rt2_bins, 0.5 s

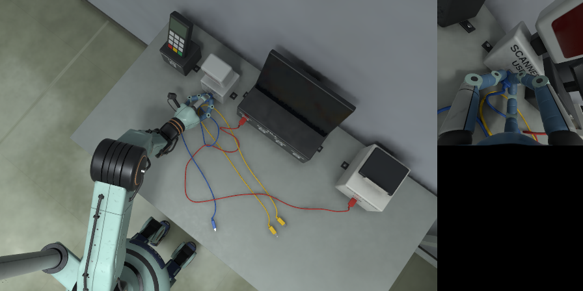R 630 171 46, 94 -6 -33, 7 -93 35, 8, tips 0 -15 146, 4 2 141, -11 12 145. Base. Camera 375 -106 1199, 12 12 -99, 61 -79 -2

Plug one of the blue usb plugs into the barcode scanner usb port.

0 126 128 132 128 128 128 200 128 114 130 139 134 131 116 137 131 128 128 128
